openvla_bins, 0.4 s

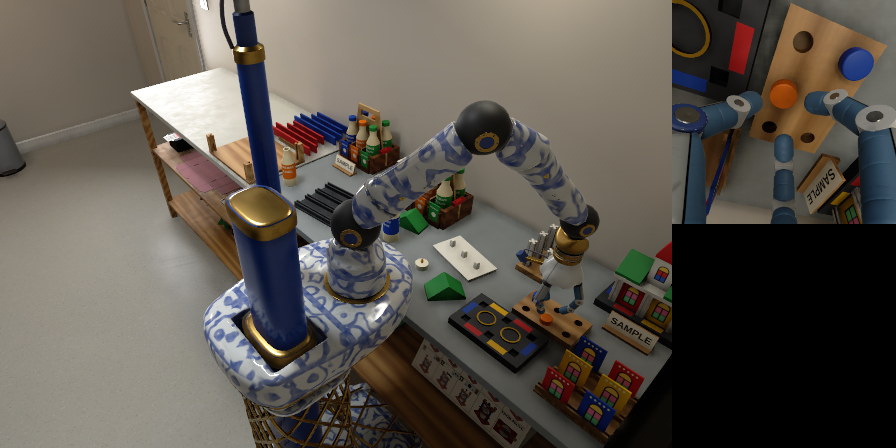R 516 193 1148, 3 80 60, 88 -31 36, 40, tips 0 -29 147, 24 14 147, -25 14 147. Base. Camera 947, -4 -80 -60

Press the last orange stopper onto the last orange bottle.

128 130 129 128 128 128 73 128 128 128 128 128 128 128 128 128 128 128 128
